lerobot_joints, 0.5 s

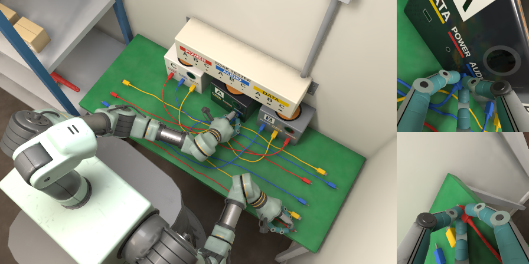R joints 3 11 -16 87 -3 -119 -42, 380 -403 16, 8 -82 -57, -6 57 -82, 8, tips 0 -9 147, 13 5 148, -13 5 147. L joints 35 5 -79 74 -1 -81 -68, 575 -17 57, 85 4 -52, 52 2 85, 9, tips 0 6 144, 15 -5 147, -14 -6 148. Torso joints 486. Base. Camera 60 -323 1372, 27 26 -93, 63 -77 -3
{"right_j1.pos": 3.5, "right_j2.pos": 10.7, "right_j3.pos": -16.1, "right_j4.pos": 87.2, "right_j5.pos": -3.0, "right_j6.pos": -119.3, "right_j7.pos": -42.0, "right_grip.pos": 6, "right_thumb_x.pos": 0.0, "right_thumb_y.pos": -9.0, "right_thumb_z.pos": 147.3, "right_index_x.pos": 12.8, "right_index_y.pos": 4.6, "right_index_z.pos": 147.8, "right_middle_x.pos": -13.2, "right_middle_y.pos": 4.6, "right_middle_z.pos": 147.5, "left_j1.pos": 35.2, "left_j2.pos": 4.9, "left_j3.pos": -78.5, "left_j4.pos": 74.3, "left_j5.pos": -1.0, "left_j6.pos": -81.4, "left_j7.pos": -67.9, "left_grip.pos": 6, "left_thumb_x.pos": 0.0, "left_thumb_y.pos": 6.5, "left_thumb_z.pos": 144.4, "left_index_x.pos": 14.7, "left_index_y.pos": -5.0, "left_index_z.pos": 147.4, "left_middle_x.pos": -13.8, "left_middle_y.pos": -6.5, "left_middle_z.pos": 147.6, "t1.pos": 485.8, "forward.pos": 0.0, "left.pos": 0.0, "turn_left.pos": 0.0}

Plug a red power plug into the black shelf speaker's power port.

{"right_j1.pos": 3.5, "right_j2.pos": 10.8, "right_j3.pos": -16.2, "right_j4.pos": 86.8, "right_j5.pos": -3.0, "right_j6.pos": -118.9, "right_j7.pos": -41.9, "right_grip.pos": 0, "right_thumb_x.pos": 0.0, "right_thumb_y.pos": -0.8, "right_thumb_z.pos": 142.1, "right_index_x.pos": -1.2, "right_index_y.pos": -0.8, "right_index_z.pos": 140.2, "right_middle_x.pos": 0.7, "right_middle_y.pos": 0.1, "right_middle_z.pos": 140.2, "left_j1.pos": 31.7, "left_j2.pos": 6.7, "left_j3.pos": -76.7, "left_j4.pos": 84.0, "left_j5.pos": 0.0, "left_j6.pos": -89.3, "left_j7.pos": -69.0, "left_grip.pos": 31, "left_thumb_x.pos": 0.0, "left_thumb_y.pos": 29.2, "left_thumb_z.pos": 146.2, "left_index_x.pos": 26.7, "left_index_y.pos": -14.9, "left_index_z.pos": 146.9, "left_middle_x.pos": -27.0, "left_middle_y.pos": -15.1, "left_middle_z.pos": 147.1, "t1.pos": 485.8, "forward.pos": -0.1, "left.pos": 0.0, "turn_left.pos": 0.0}
